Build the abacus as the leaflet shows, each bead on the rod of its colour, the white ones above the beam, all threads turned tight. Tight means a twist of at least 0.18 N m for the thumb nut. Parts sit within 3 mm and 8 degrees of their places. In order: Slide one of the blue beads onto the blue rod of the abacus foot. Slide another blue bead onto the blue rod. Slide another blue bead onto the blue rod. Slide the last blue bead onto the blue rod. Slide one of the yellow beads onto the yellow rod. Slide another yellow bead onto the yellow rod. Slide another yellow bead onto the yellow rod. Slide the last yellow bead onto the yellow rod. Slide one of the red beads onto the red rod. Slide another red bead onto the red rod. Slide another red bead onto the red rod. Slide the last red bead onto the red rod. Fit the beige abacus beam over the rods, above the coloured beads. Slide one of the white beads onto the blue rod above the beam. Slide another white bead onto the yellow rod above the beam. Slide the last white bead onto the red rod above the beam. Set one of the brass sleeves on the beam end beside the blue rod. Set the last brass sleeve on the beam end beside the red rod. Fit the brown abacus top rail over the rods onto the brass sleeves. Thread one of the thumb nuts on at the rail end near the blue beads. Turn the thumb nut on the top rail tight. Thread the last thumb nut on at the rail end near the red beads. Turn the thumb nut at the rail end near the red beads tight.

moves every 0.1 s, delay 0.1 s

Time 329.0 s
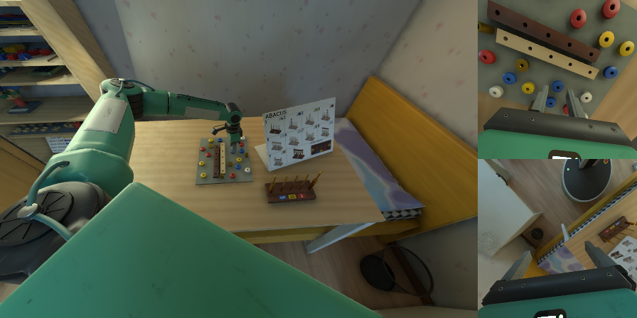C551 R630553254500600499411500546110e639516163 L494656394500600500475500597037e416564359 E527551

L499512499
L499506499
L499502500
hold
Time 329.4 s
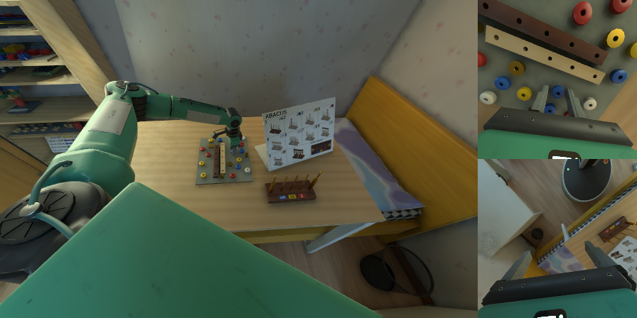C551 R630553254500600499411500546110e639516163 L494661394500600500475500597037e418566359 E527551

hold
L500499499500500500463
hold
hold
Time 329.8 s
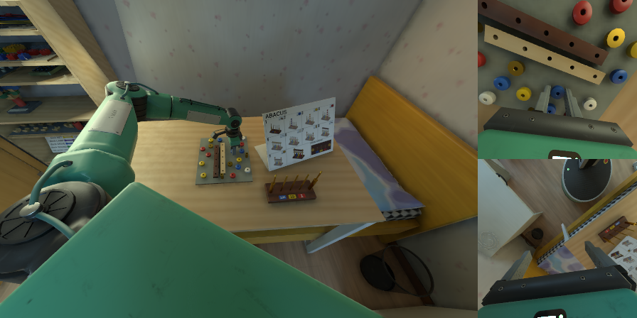C551 R630553254500600499411500546110e639516163 L494661394499600500475500597026e418566359 E527551

hold
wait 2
L499491499
L500481499
L502467497
